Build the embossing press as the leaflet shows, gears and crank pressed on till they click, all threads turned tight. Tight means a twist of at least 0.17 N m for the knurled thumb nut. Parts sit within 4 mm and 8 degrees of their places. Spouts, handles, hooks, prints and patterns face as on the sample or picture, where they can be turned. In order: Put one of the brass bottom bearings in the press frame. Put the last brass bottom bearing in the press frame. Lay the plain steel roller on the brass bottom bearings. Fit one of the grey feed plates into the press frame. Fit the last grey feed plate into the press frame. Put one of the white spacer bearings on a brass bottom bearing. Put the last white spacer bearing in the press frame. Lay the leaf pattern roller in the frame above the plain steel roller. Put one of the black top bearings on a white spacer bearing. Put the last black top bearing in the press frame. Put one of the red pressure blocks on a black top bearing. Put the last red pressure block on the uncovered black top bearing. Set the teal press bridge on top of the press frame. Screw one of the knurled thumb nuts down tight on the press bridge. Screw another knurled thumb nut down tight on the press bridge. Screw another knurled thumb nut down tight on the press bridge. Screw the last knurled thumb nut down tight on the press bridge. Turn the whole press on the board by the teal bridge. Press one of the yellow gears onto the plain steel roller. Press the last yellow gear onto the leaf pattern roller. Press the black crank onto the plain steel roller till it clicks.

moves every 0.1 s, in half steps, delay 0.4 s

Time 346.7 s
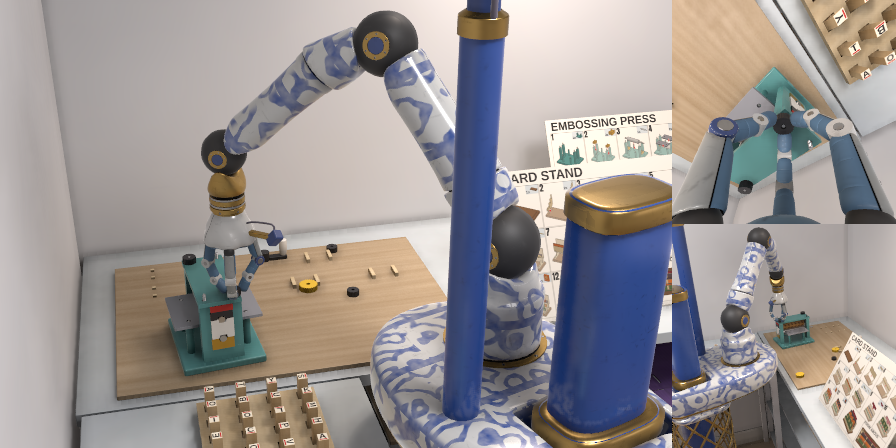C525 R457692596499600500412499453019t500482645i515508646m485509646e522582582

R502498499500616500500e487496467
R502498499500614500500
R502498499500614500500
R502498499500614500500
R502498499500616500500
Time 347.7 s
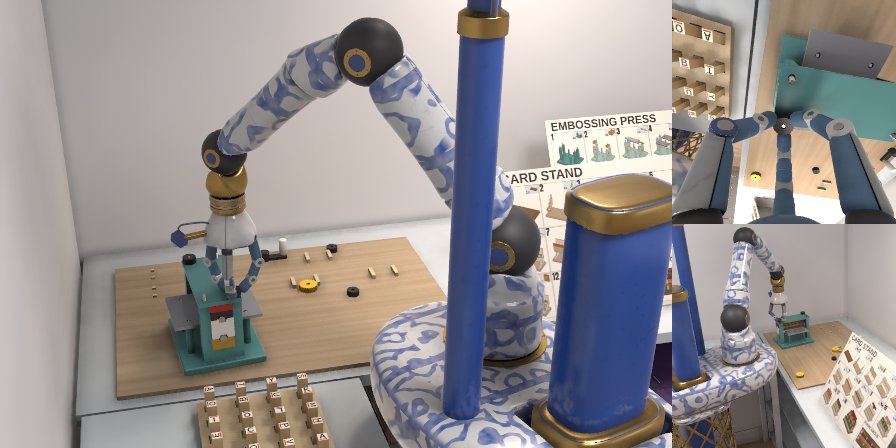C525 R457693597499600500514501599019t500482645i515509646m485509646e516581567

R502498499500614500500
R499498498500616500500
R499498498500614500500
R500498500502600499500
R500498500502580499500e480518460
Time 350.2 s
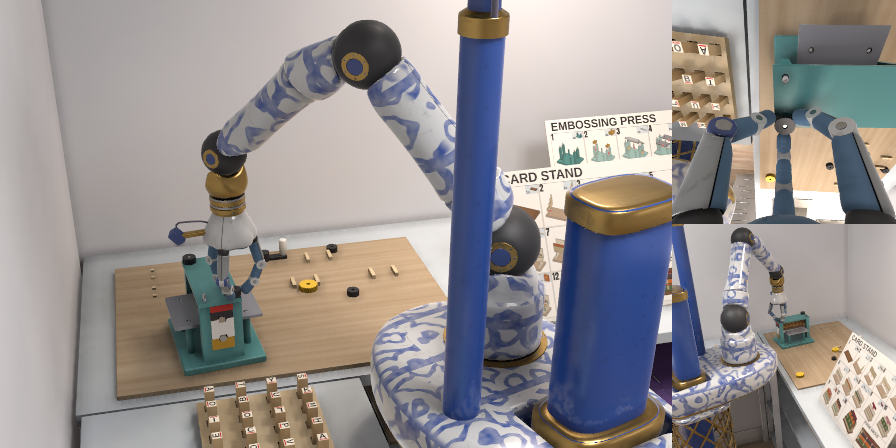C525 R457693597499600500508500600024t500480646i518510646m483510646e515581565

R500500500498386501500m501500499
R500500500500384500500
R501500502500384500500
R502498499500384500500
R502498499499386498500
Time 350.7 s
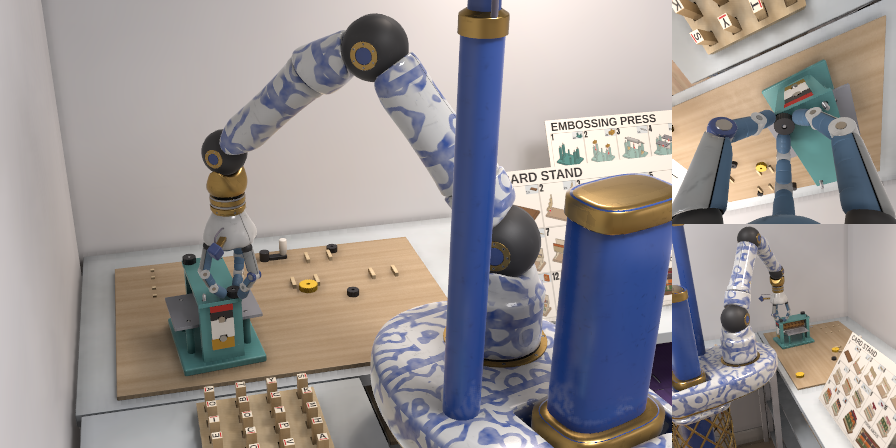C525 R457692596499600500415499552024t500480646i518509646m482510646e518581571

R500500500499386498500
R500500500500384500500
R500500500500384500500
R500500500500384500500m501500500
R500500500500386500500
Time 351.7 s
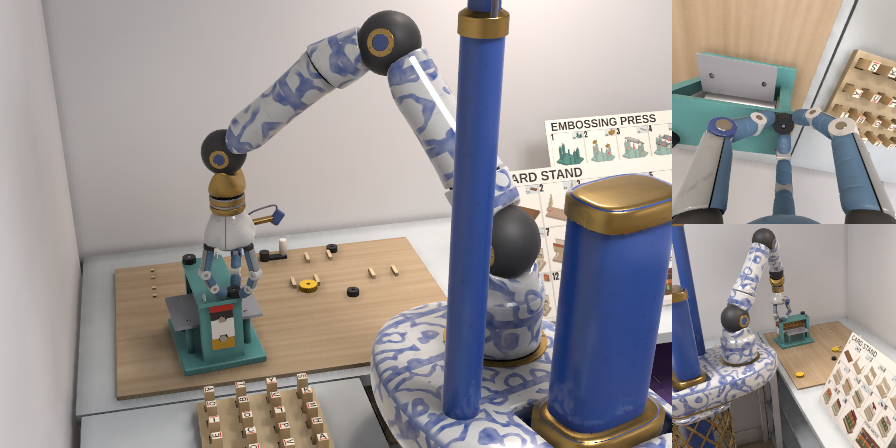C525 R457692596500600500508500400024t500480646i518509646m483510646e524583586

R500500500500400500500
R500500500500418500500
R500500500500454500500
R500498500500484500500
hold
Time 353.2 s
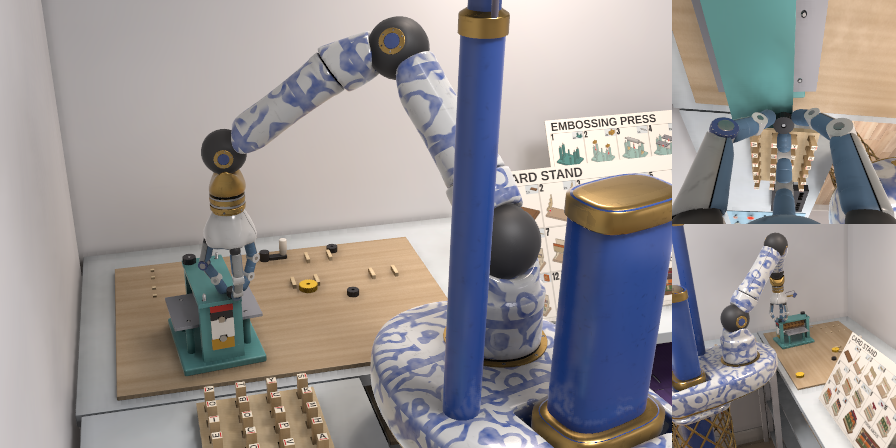C525 R457692596500600499597500476023t500481647i517509647m483510647e528588598

R500498500500608500500
R500498500500608500500m513491493
R502498499500608500500t500511495i484493492
R502498499502608499500
R502498499502608499500
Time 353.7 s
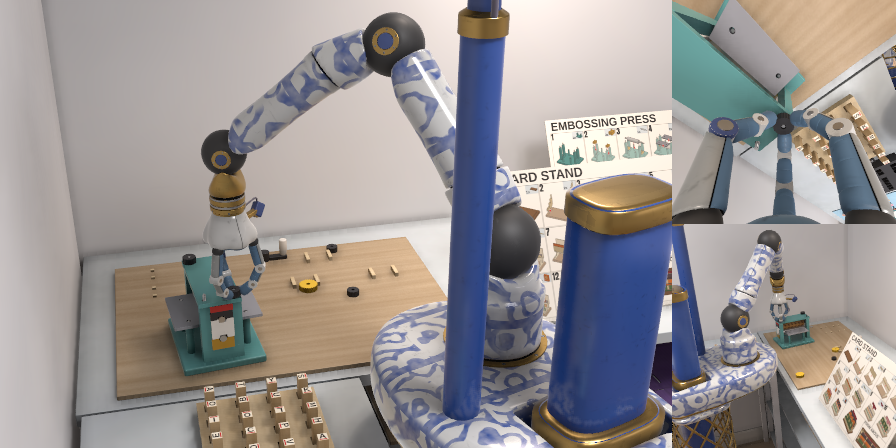C525 R457693596499600499546499411019t500482645i515508646m485509645e526585592

R500498500500608500500
R501498502500608500500
R503498501500608500500
R502498499500608500500
R502498499500610500500
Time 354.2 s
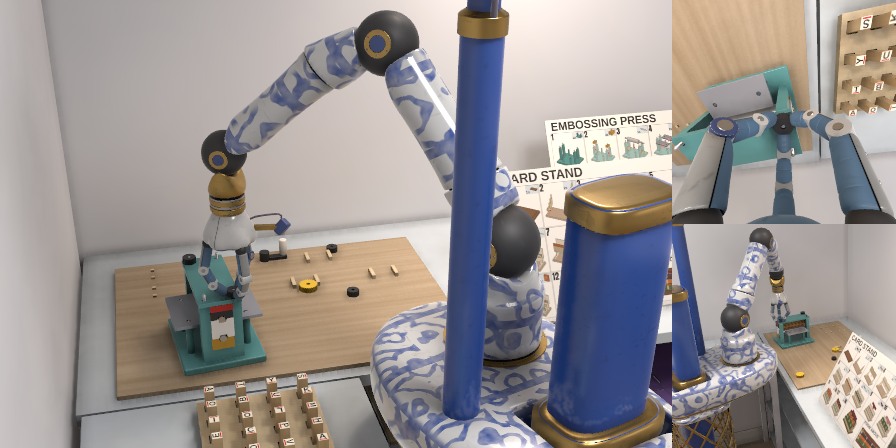C525 R457693596499600500447499415019t500482646i515508646m485509646e523582584

R502498499502608499500
R502498499502608499500
R502498499500608500500
R502498499500608500500
R502498499500608500500
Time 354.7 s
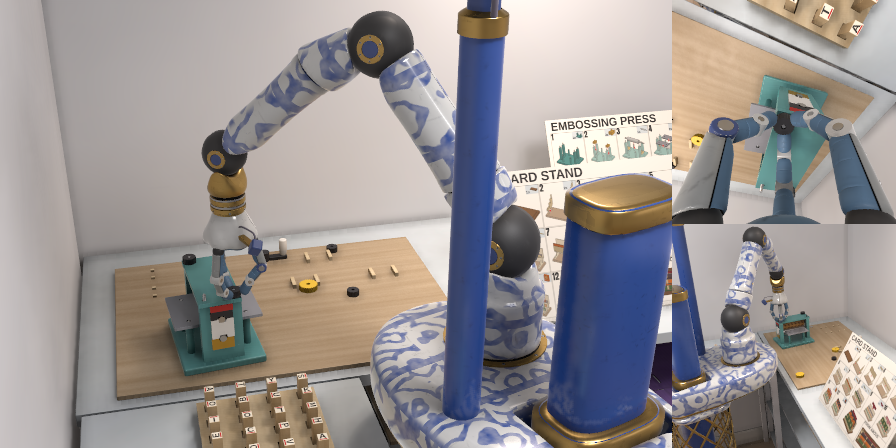C525 R457693597499600500400499502019t500482645i515509646m485509646e520581577

R502498499500608500500
R502498499500608500500
R502500499500608500500
R502500499500608500500
R502498499500608500500
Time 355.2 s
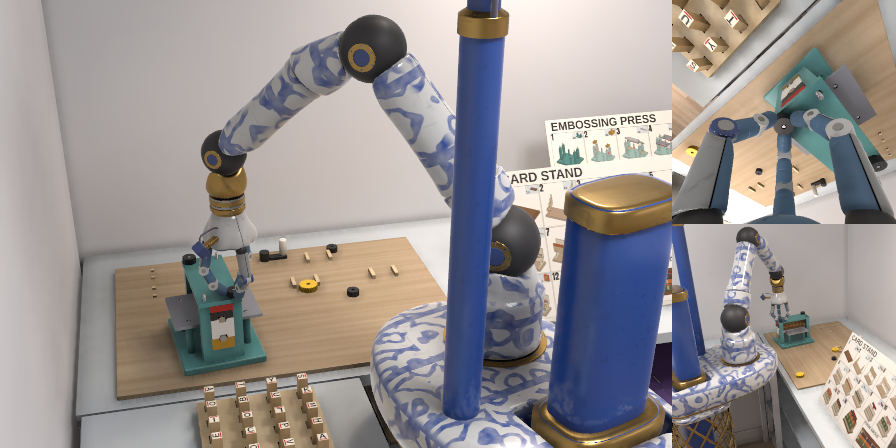C525 R457693597499600500451500587019t500482645i515509646m485509646e517581570

R502498499500606500500
R502500499500594500500
R502498499500576500500
R502498499500544500500
hold
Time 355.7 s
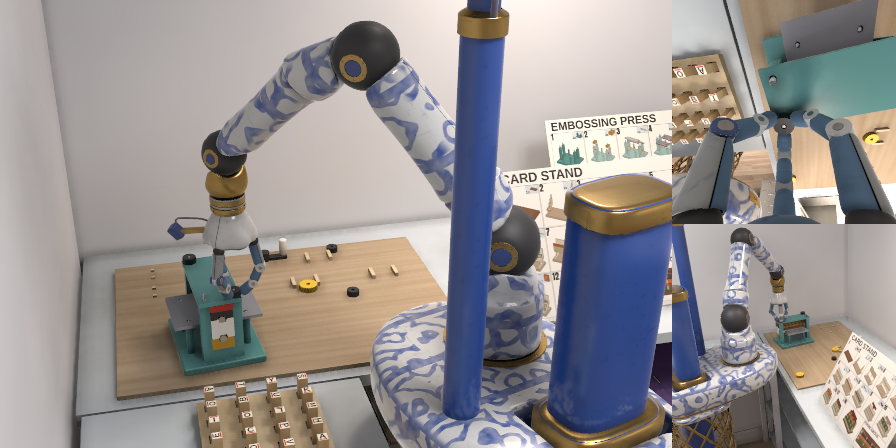C525 R457693597499600500549501587019t500482646i515508646m485509646e515582564

hold
R502498499500540500500t500514493i480490488m517489490
R502498499500574500500t500523487i470484478m527483480e487508475
R499498498500554500500t500528482i465481471m532481473
hold
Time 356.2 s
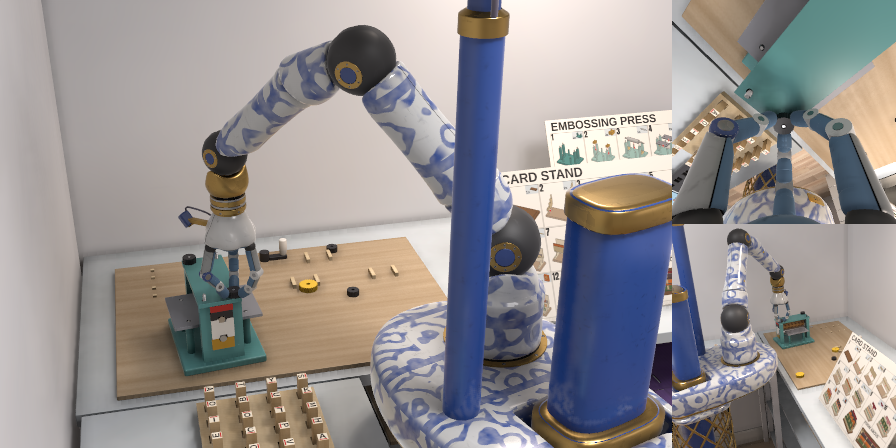C525 R457693597499600500583501556019t500482646i515508646m485509646e513582560

R500498500i464481470
Rm531480474
hold
hold
hold
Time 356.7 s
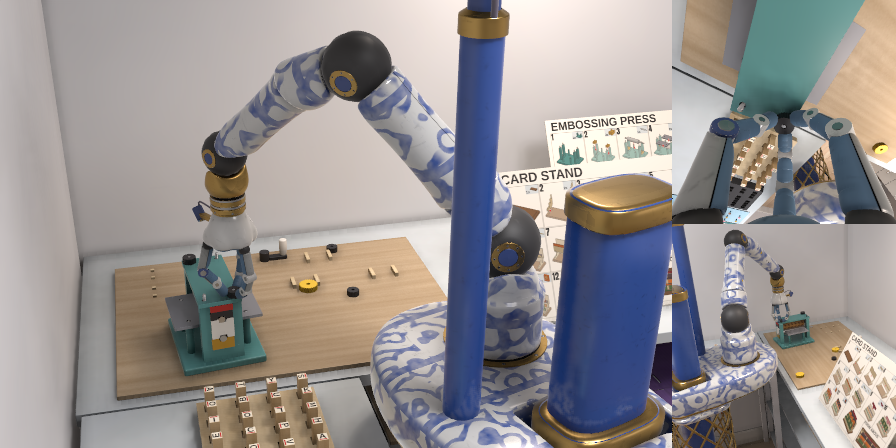C525 R457693597499600500597501523017t500483645i515508646m487509645e511583557

R500496500
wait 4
R500496500500540500500
R500496500500574500500
R500496500500554500500
R502496499500518500500
Ri464482470m530479474
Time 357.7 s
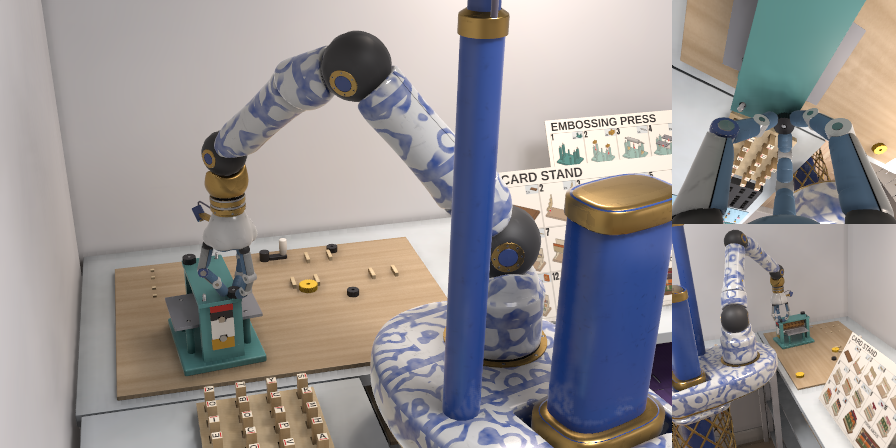C525 R457693597499600500598501519017t500483645i515508646m486509645e511583557

R500496500500500500500
R500496500500506500500
R502496499500540500500
R502496499500570500500
R500496500500552500500
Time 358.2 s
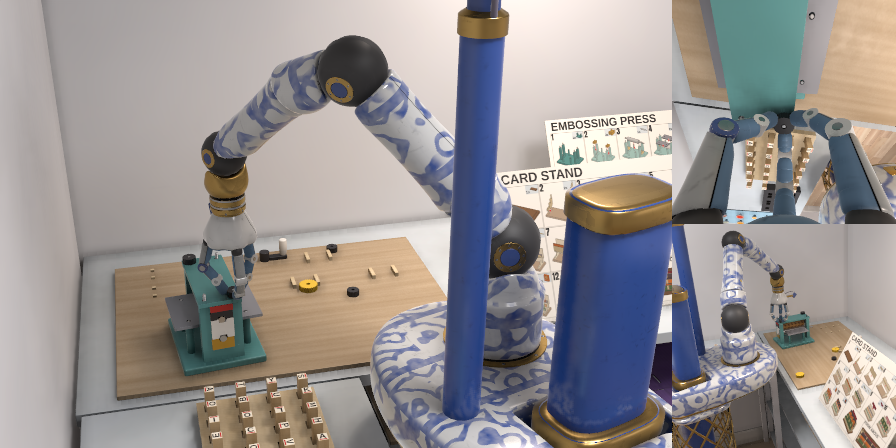C525 R457693597499600500599501488017t500483645i515508646m486509645e510584554

hold
hold
R502496499500500500500
Rt500521488i471486479m524483482
R500496500500496500500t500508497i489495495m509494496
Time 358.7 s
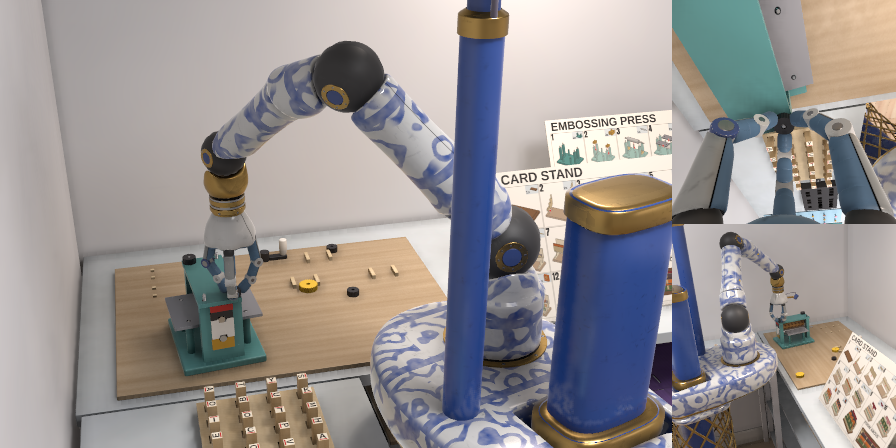C525 R457693597499600500589500454017t500483645i515508646m486509645e509586552

R500496500500488500500t500499500i500501500m499500500
R502496499500470500500t500499500i501500500m499500500
R502498499500448500500t500499499i501500499m499501499
R500498500500426500500t500500499
R500498500500410500500
R500500500498404501500
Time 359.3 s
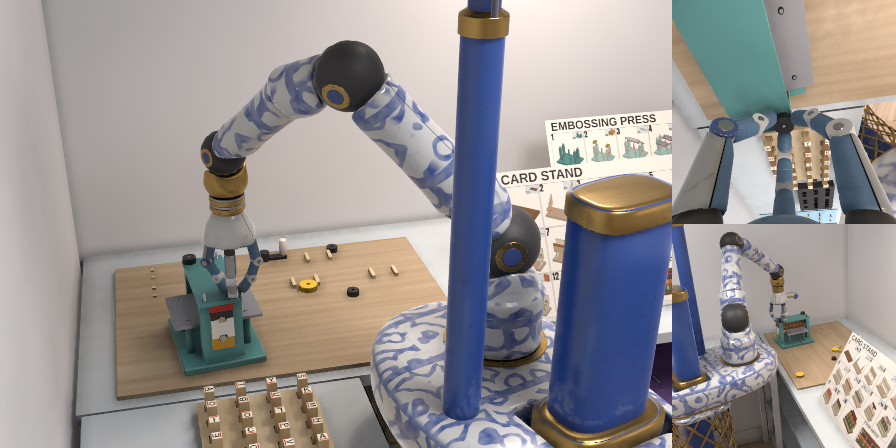C525 R457693597500600500592500460021t500481646i516509646m484510646e509585552

R500500500498402501500
R500500500500402500500
R502500499500402500500
R500498500500402500500
R500498500500402500500i499499500
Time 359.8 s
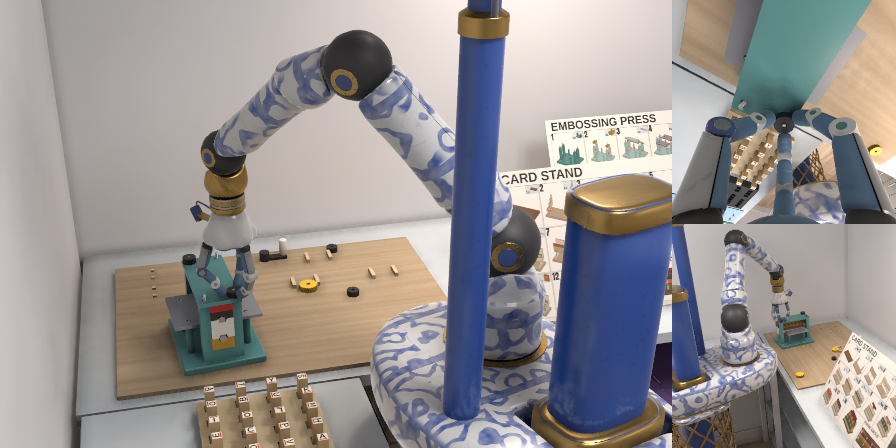C525 R457692597499600500593501536024t500480645i517510646m484510645e512583557

R500500500500402500500i499499500
R500500500498404501500
R500500500497414499500
R502500499499430498500t500501500
R500500500500460500500
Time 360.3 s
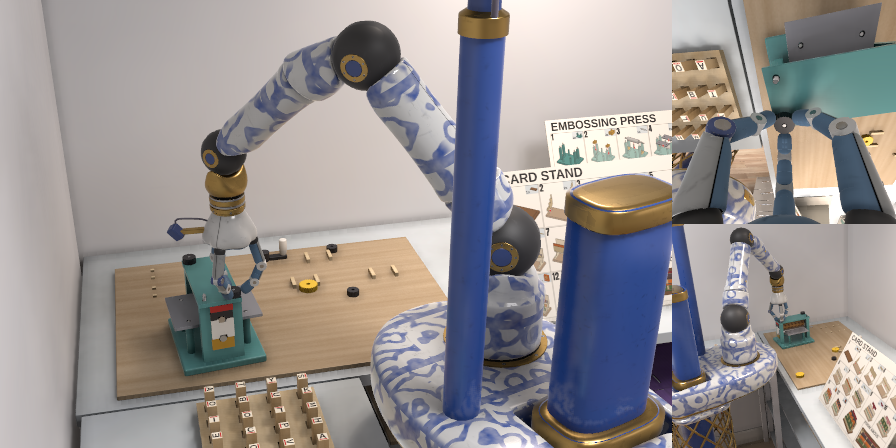C525 R457692597499600500526500597024t500480645i518510646m483510645e515582564

R500498500
hold
Ri499498499
Rt500500501i500501500m498501501
R500500500500502500500t500503499i493497497m505496498
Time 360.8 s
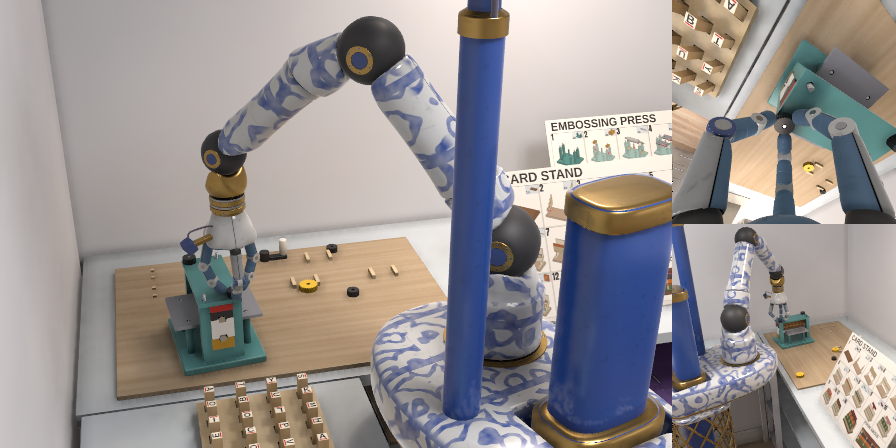C525 R457692597499600500466500594024t500481645i517510646m483511645e517581569

R500500500500506500500t500515493i479489488m519488489
R500500500500510500500t500520489i473485482m526485483
R502498499500514500500t500518490i475486483m524486484
R502498499500518500500i475488484
R502498499500520500500m523485484
R502498499500522500500t500519490i472488482m525484482
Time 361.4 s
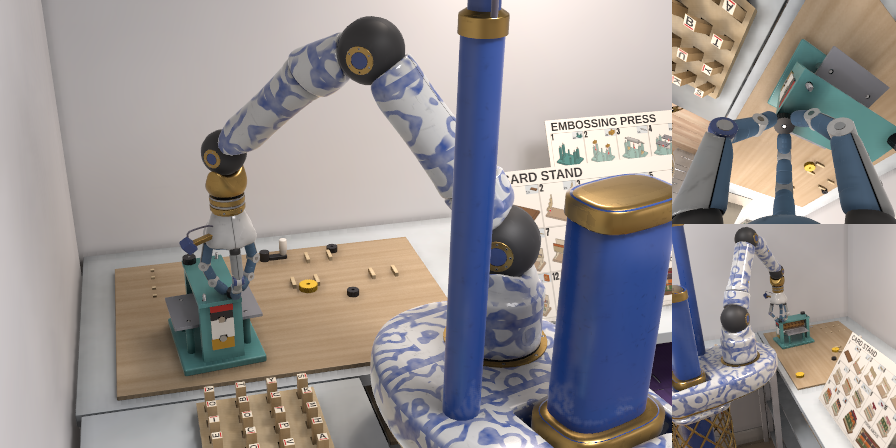C525 R457693597499600500469500595019t500483645i516508645m484509645e517581569

R501498502500522500500i471488481m525483482
R501498502500514500500t500519489i470488480m526482481
Rt500522486i466488476m528480477
Rt500524485i464487473m530479474
hold
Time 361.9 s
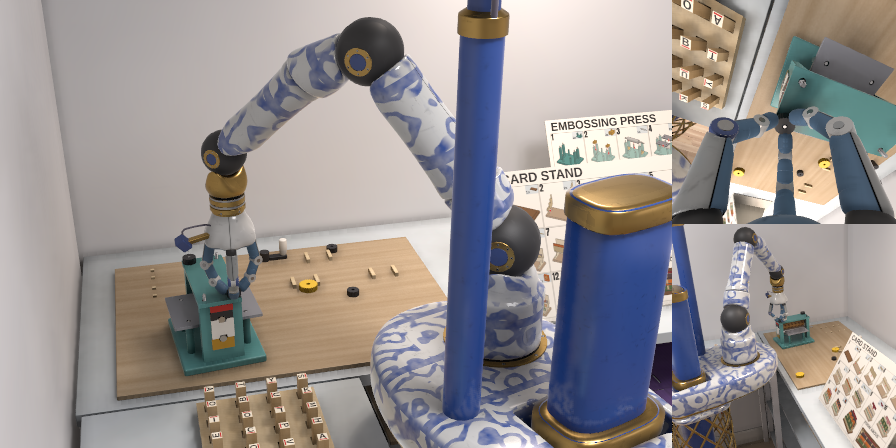C525 R457693596499600500487500599018t500484644i517506645m486511645e516581567

R500498500500504500500i463488473m529478474
R500498500500524500500
R500498500500542500500
R501498502500532500500
Ri463489473
hold
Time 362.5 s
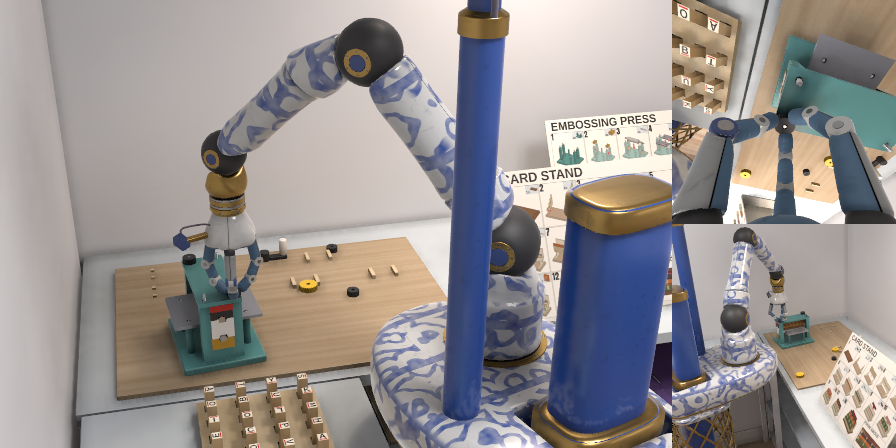C525 R457693597499600500494500600018t500484644i516505645m486510645e516581567

hold
R500498500500526500500i462490473m529477474
R500498500500546500500
R502498499502532499500
R503498501502512499500i462491473
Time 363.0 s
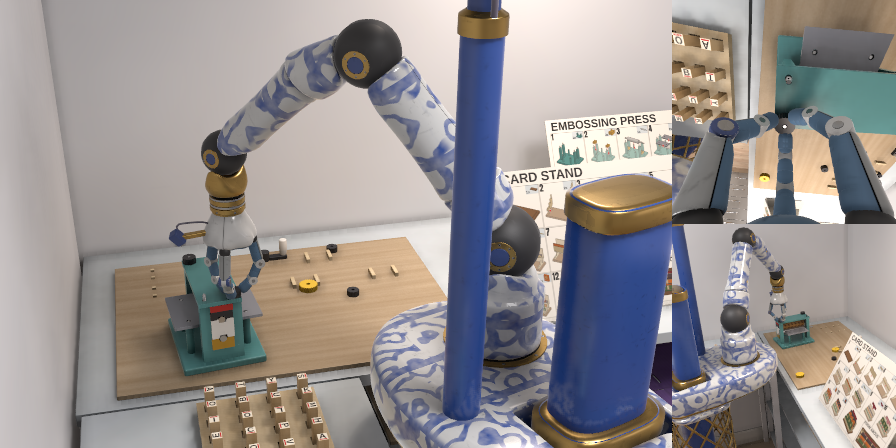C525 R457693597499600499512501599018t500484644i516505645m486510645e515581566

hold
hold
R503498501500516500500i461492472m529476473
R501498502500530500500
R503498501500522500500
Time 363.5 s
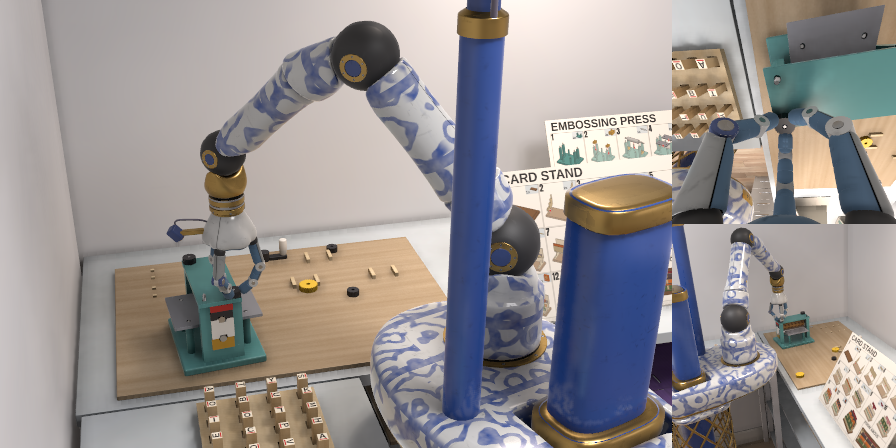C525 R457693597500600500533500594018t500484644i516505645m486510645e515582564

hold
R502498499500502500500m528475474
hold
R503498501500504500500
R503498501500516500500
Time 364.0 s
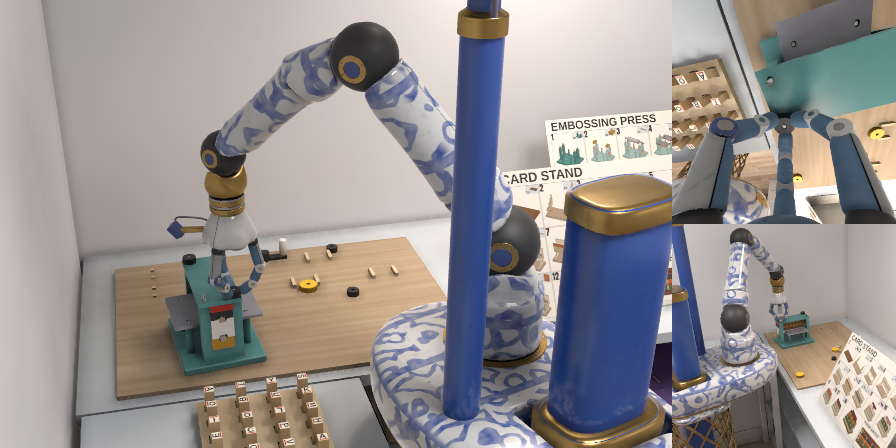C525 R457693597499600500546500589017t500484644i514509645m486510645e514582563

R502498499500528500500
R502498499500522500500i464487473
hold
hold
R503498501500488500500t500518490i473487481m524483482
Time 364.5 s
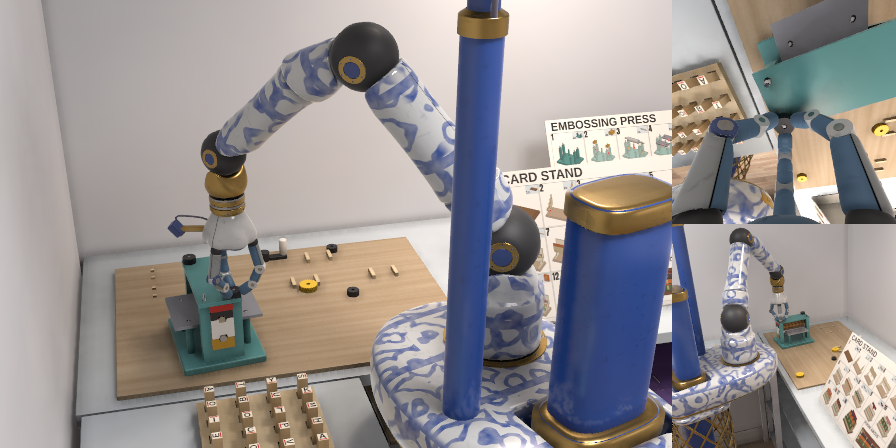C525 R457693597499600500553500585017t500484644i514509645m486510645e514582563

R503498501500476500500t500506497i489496495m508492495
R503498501500476500500t500499500i500500501m500501500
R500498500500478500500t500499500i501501500m499501500
R500498500500482500500t500499500i501501500m499502500
R502494499500486500500t500499499i501501499m499501499
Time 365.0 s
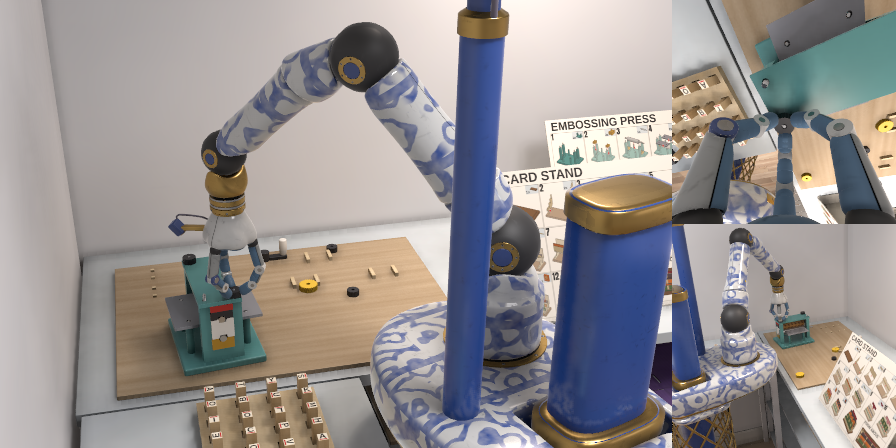C525 R457693597499600500552501585018t500484644i514509645m486510645e514582563

R502484499t500498499i502501499m499501499
R500476500
R500470500t500498501i503501500m497501501
R500470500t500497502i504501501m496501502
R500480500t500496502
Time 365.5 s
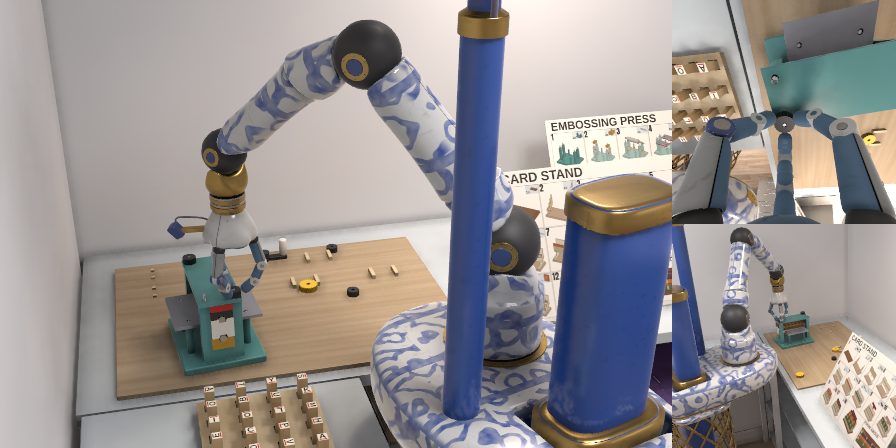C525 R457692597499600500537500593024t500481644i517511646m483511645e515581564

R498490501i503501501m497501501
Rt500498501
hold
Rt500499500
Rt500499500
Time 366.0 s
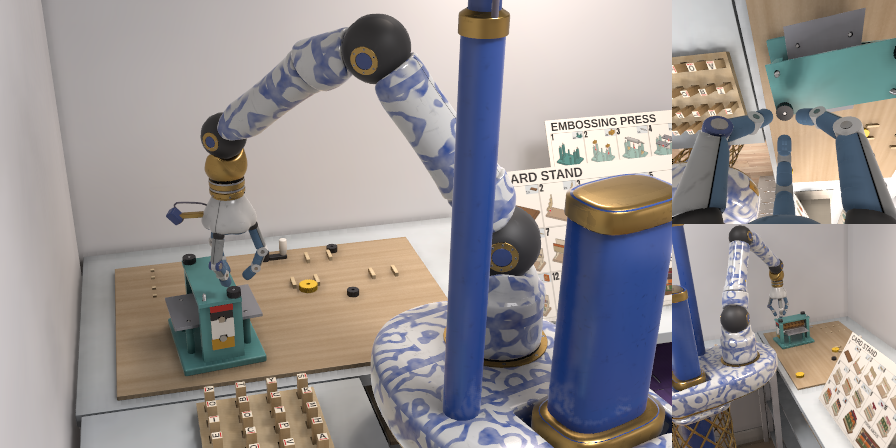C525 R457685597499600500537500593032t500476646i521512646m479512646e518579563

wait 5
R501502502
hold
R500500500
hold
R503498501500498500500
R508496509500492500500
R518494519500486500500
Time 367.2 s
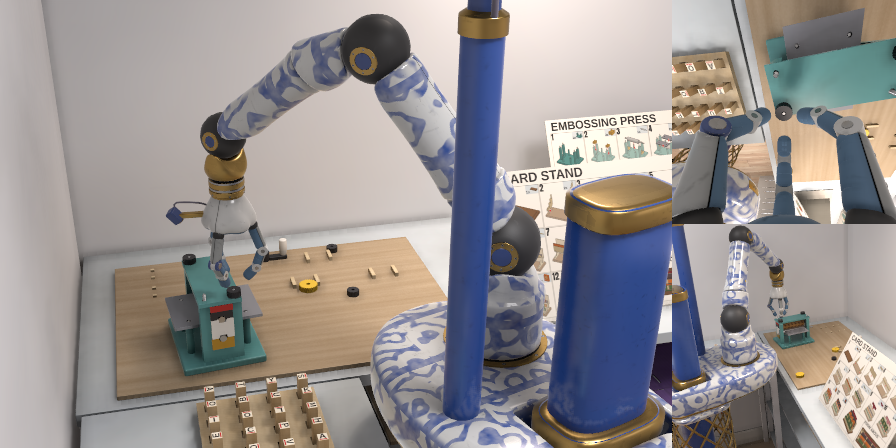C525 R457685597499600500537500593035t500474646i522513646m478513646e518579563

R532502536500474500500
R545512551500462500500
R555518566500452500500
R563518573500446500500
R568512577500444500500
R568506577500444500500
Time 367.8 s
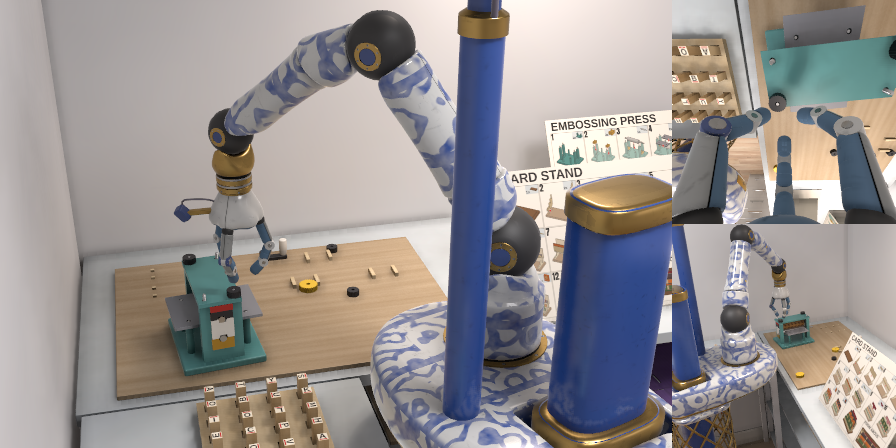C525 R461685601499600500526500597035t500474646i522513646m478513646e520578566

R565502577500442500500
R568502577501442497500
R568508577501444497500
R564518575500444500500
R559536568500448500500
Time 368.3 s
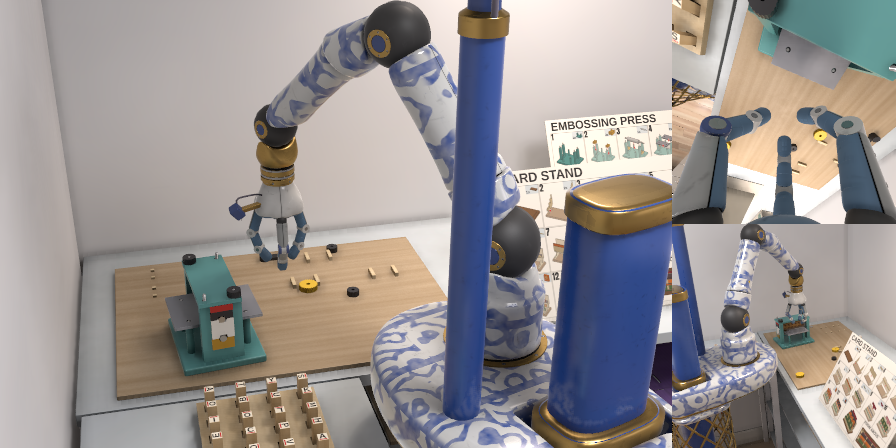C525 R478689621498600500476500597035t500474646i522513646m478513646e527577577

R555554562500454500500
R550566558503458501500
R548568555503460501500
R543564548500462500500
R536558541500468500500e503538547
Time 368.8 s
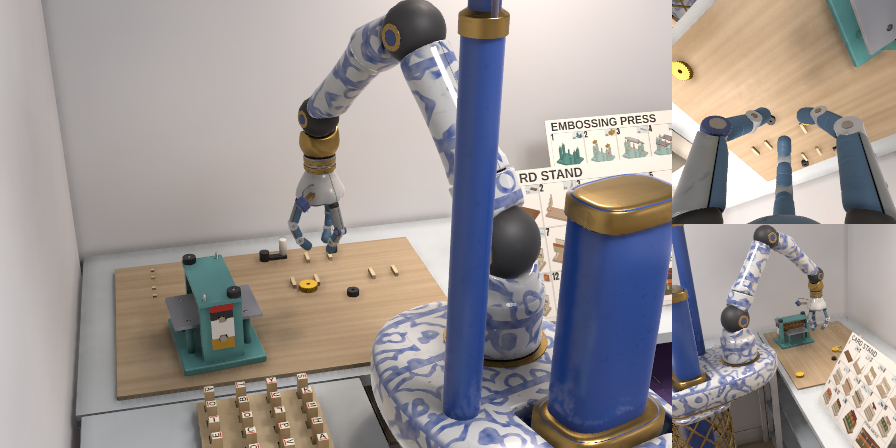C525 R496693642499600499431500572035t500474646i522513646m478513646e533580590

R523546526502480499500e497528531
R510534510503492501500e498518518
R502520503
hold
R500500500
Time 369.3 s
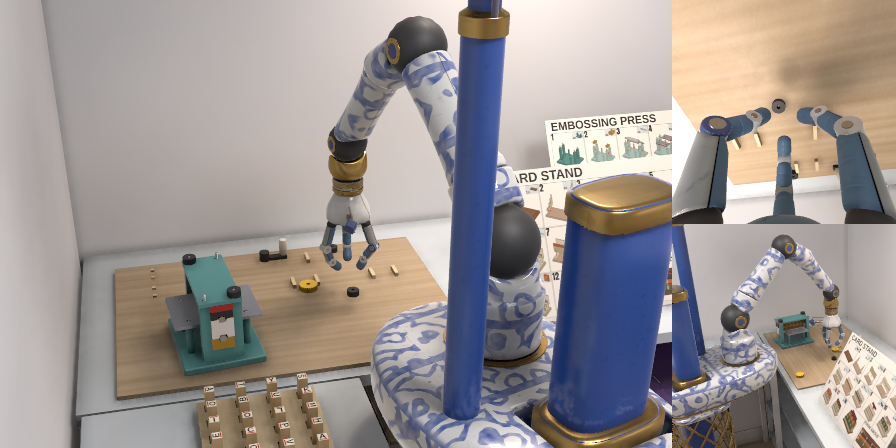C525 R508711656499600499409500542035t500474646i522513646m478513646e535590606

hold
hold
hold
hold
R502512499
R502524499
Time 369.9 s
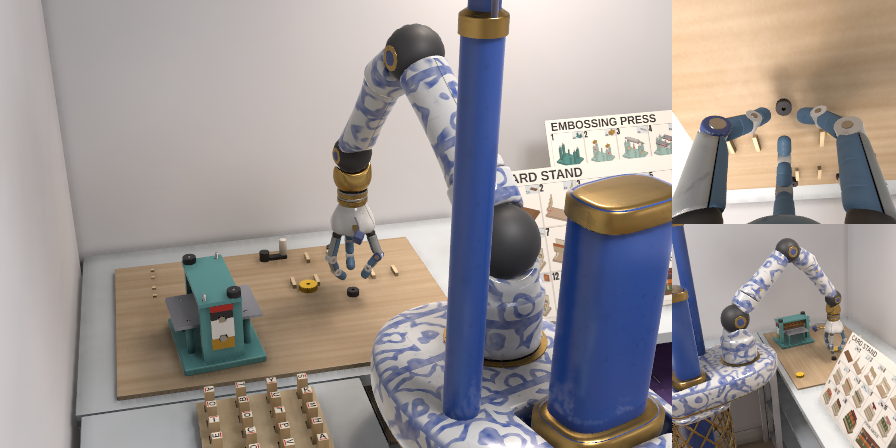C525 R510716658499600500408499539035t500474646i522513646m478513646e535593609

R500534500
R499538498
R501534497
R502524499
R500514500
R500506500
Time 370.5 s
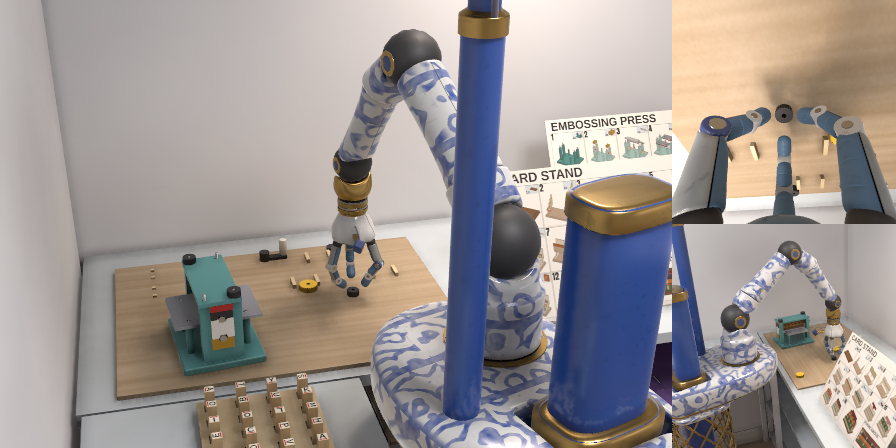C525 R510722658499600500408499539035t500474646i522513646m478513646e534596611

hold
hold
hold
hold
hold
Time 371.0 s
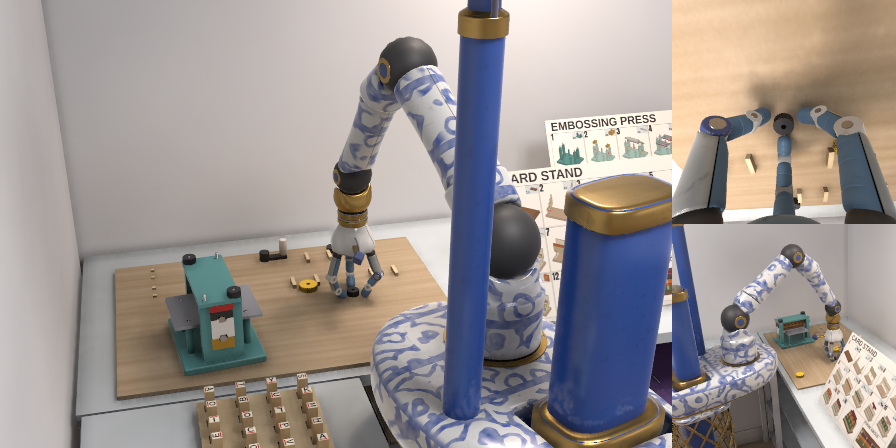C525 R510727657499600500408499539035t500474646i522513646m478513646e533599613

Rt500505500i497498500m504497500
hold
Rt500505500i496498500
Rt500505500i496498500m504498500
Rt500505500m504498500
Rt500505500i496498500m504498500
Rt500499500i496498500m500499500
Rt500504498i495497498m506496497
Rt500509495i489493494m512493493
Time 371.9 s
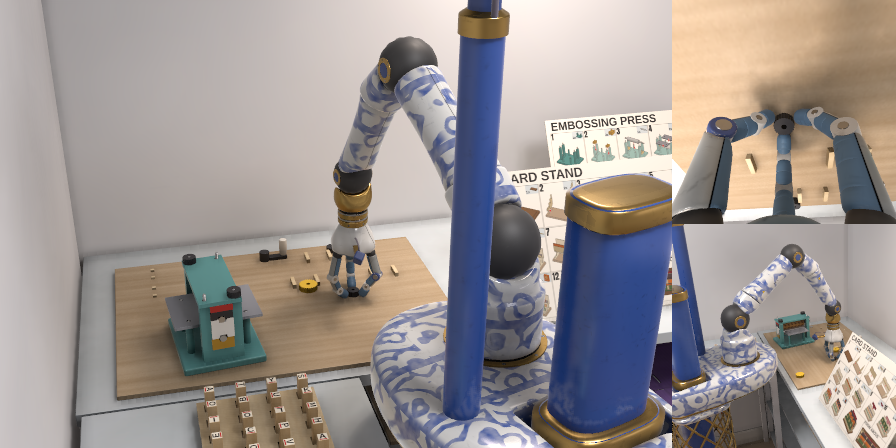C525 R510727657499600500408499539025t500480646i518511646m482510646e533599613

Rt500510495i490494494
R497492499499498498500t500509496
R494476499499492498500
R480466492500474500500m511494495
R459462482498446501500
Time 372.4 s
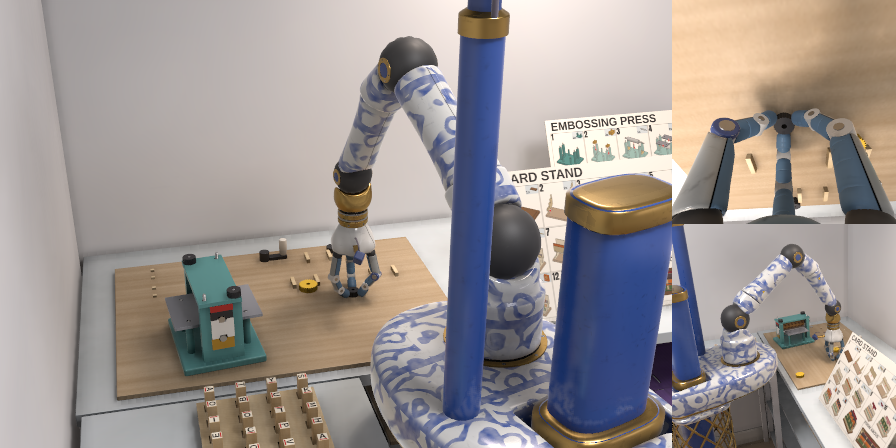C525 R510727657499600500408499539020t500482646i516509646m484509646e533599613

R441462478498424501500
R432460476500412500500t500510496i489493494m513493494
R429456474501408502500t500511495i488492493m514492493
R427456472498406501500t500512494i486491492m516491491
R427456472498406501500
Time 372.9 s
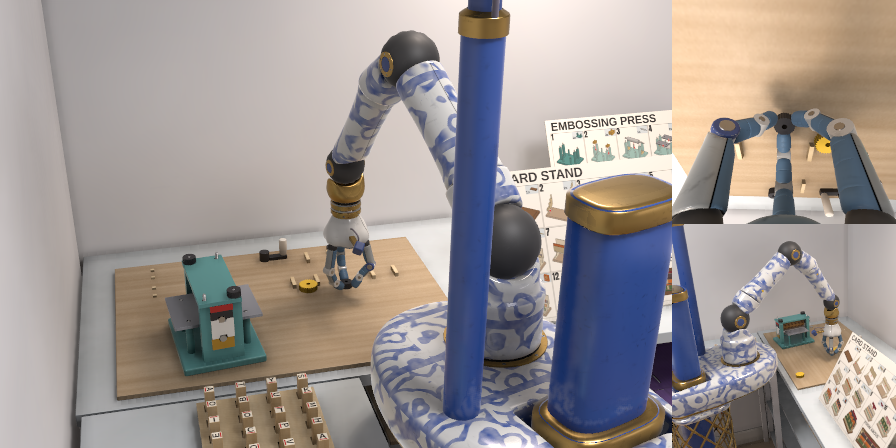C525 R505720655500600500402500518020t500483646i516509646m484509646e533596611

R427458472498408501500
R426456474498408501500
R426456474499406503500
R427458472501406502500
R427458472500406500500
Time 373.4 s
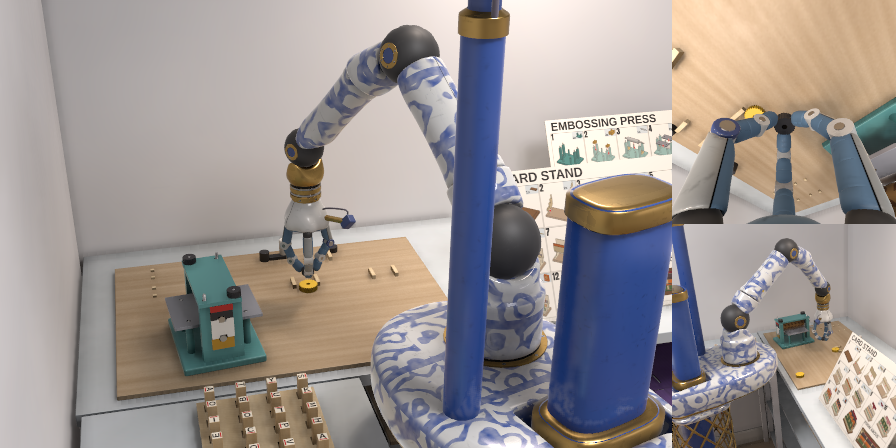C525 R485709648499600499423499436019t500483646i515509646m485509646e533593608

R427458472498406501500
R427458472499406503500
R431458475499410503500
R435462477500416500500
R450476481500434500500
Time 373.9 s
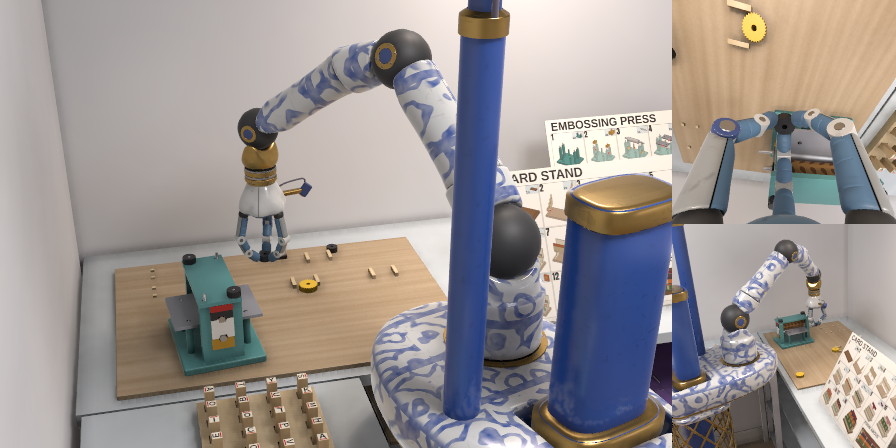C525 R465697640500600499502499400019t500483646i515509646m485509646e529595608

R469494487498460501500
R484504494499480503500
R494506499501492502500t500510496i489492494m513493494
Rt500508497i491493495m511494495
hold
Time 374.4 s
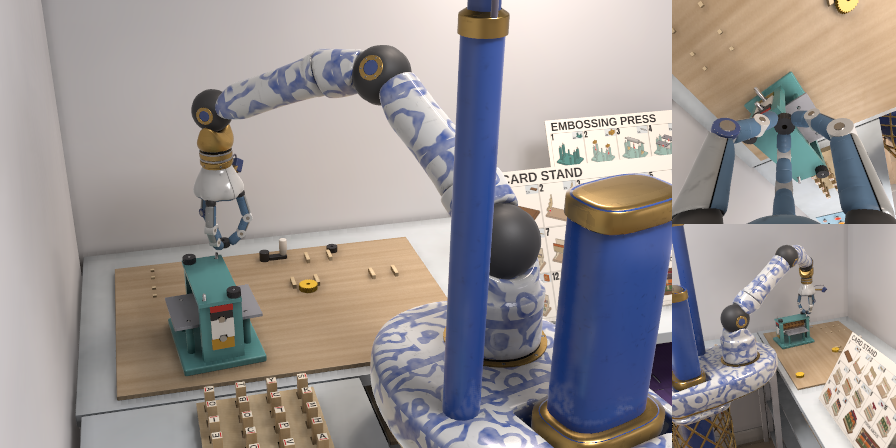C525 R447687633500600499573499432019t500483646i515509646m485509646e522602608

Ri491494495
hold
hold
hold
R499506498
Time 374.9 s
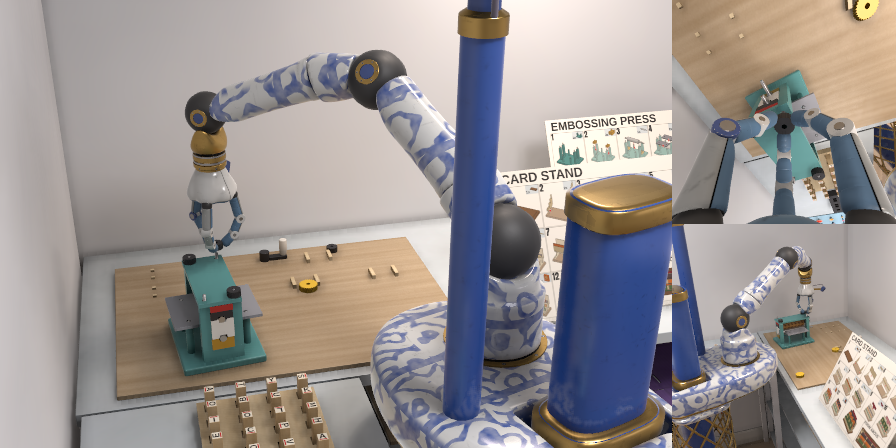C525 R445688632499600498579500439020t500483646i516508646m485509646e520603608

R499512498
R499514498
R500510500501500502500
R500506500
hold
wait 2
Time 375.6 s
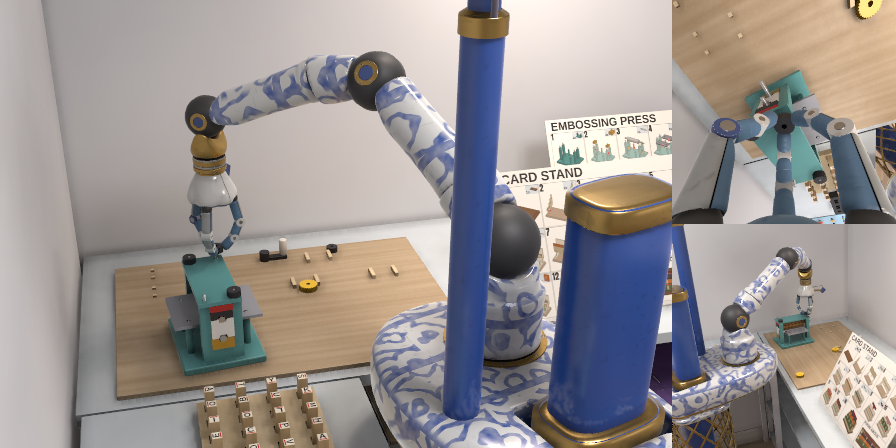C525 R445690632499600498579500439020t500483646i516509646m485509646e520604609

R500502500
R500506500
hold
hold
hold
R500500500500528500500
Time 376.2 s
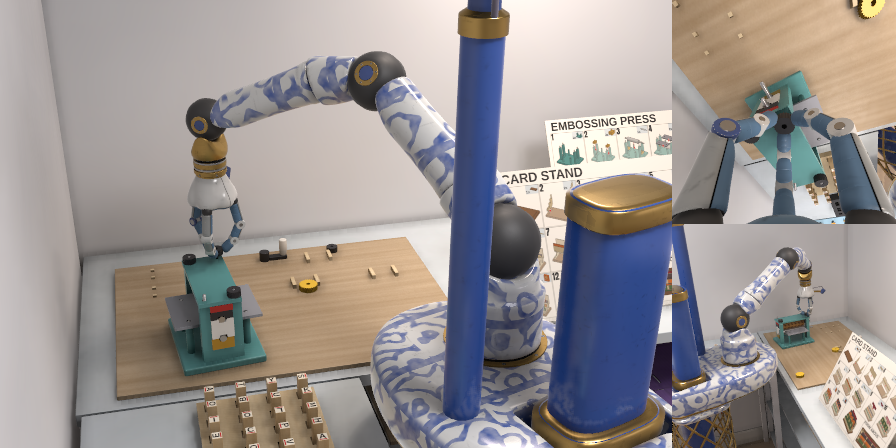C525 R445691632499600499579501439020t500483646i516509646m485509646e520604609

R500500500500558500500
R500500500502584499500
R501500502499602498500t500510496i488494494m511492494
R501500502500608500500t500511495i486493493m513491493
R501500502500610500500t500512494i485492492m514490492
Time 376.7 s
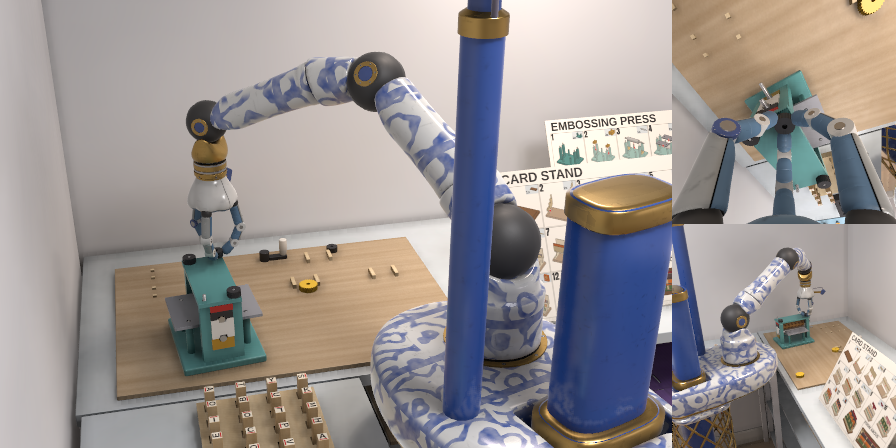C525 R445691632498600499574500432020t500483646i516509646m485509646e520604609

R502500499500610500500
R500500500499610498500
R500500500499610498500
R500500500502610499500
R499500498502610499500
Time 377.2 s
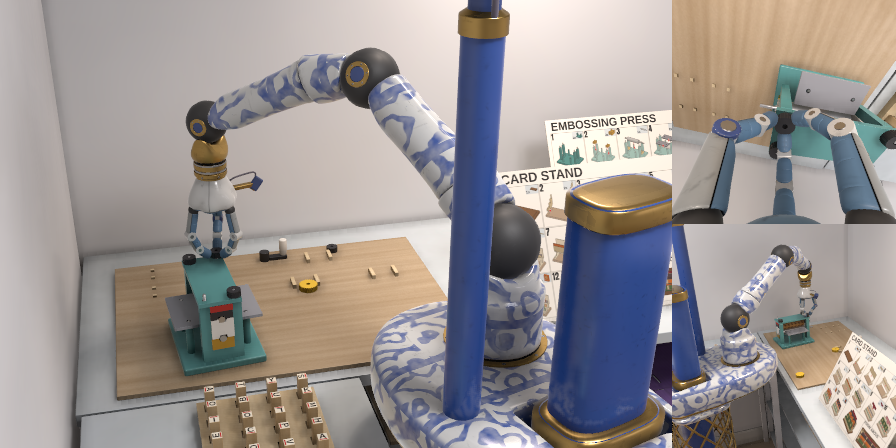C525 R445692632499600499490499401019t500484646i516509646m485509646e517601604

R499500498500610500500
R500500500500610500500
R500500500500612500500
R499500498500610500500
R499500498500610500500
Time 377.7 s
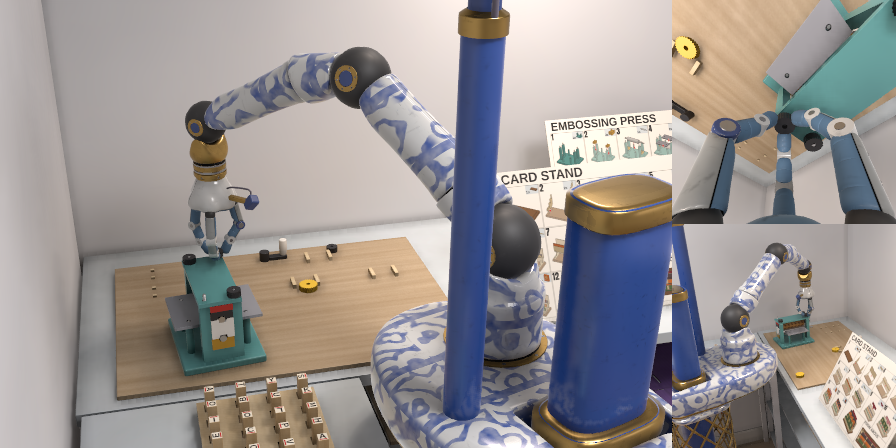C525 R445692632499600500409499459019t500483646i516509646m485509646e513599598

R499500498500610500500
R499500498500610500500
R500500500500610500500
R498500501502610499500
R498500501502610499500
